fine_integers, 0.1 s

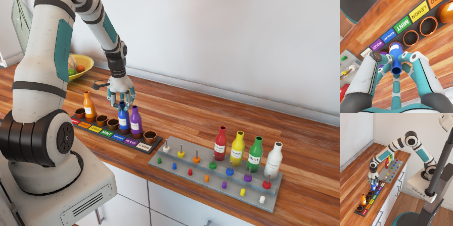R 474 334 146, 0 0 -100, 95 32 0, 25, tips 0 -21 145, 19 -7 145, 13 16 145, -12 17 146, -19 -6 146. Base. Camera -40 -514 774, 56 60 -57, 73 -69 -1
47449,33448,14552,-18321,-25499,4,2540,0,-2083,14550,1932,-666,14545,1300,1622,14536,-1178,1677,14562,-1912,-595,14563,0,0,0

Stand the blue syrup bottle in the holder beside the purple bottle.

47403,33435,15131,-18323,-25500,2,3889,0,-2754,14587,2655,-882,14594,1612,2164,14578,-1620,2216,14609,-2640,-862,14615,-1,-8,0
